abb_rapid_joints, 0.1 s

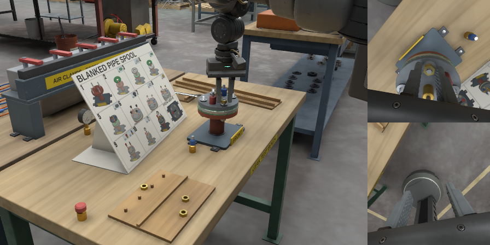R joints 130 48 -121 127 -75 21 0, 426 -329 318, 0 0 -100, -27 -96 0, 57. L joints 96 13 -110 90 -71 6 134, 541 117 151, 0 0 -100, 53 85 0, 23. Torso joints 814. Base. Camera -201 807 541, 73 -53 -42, -59 -81 0
T_ROB_R: MoveAbsJ [130.2,48.0,-120.7,126.6,-75.0,20.9,-0.2], vmax, fine, tool0;
T_ROB_R: g_MoveTo 57.4;
T_ROB_L: MoveAbsJ [95.9,13.4,-110.2,89.7,-71.3,5.9,134.0], vmax, fine, tool0;
T_ROB_L: g_MoveTo 23.3;
Set_torso [813.8];
Set_base [0.0,0.0,0.0];

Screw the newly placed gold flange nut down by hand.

T_ROB_L: MoveAbsJ [95.9,13.4,-110.2,89.8,-71.3,5.8,133.9], vmax, fine, tool0;
T_ROB_L: g_MoveTo 19.3;
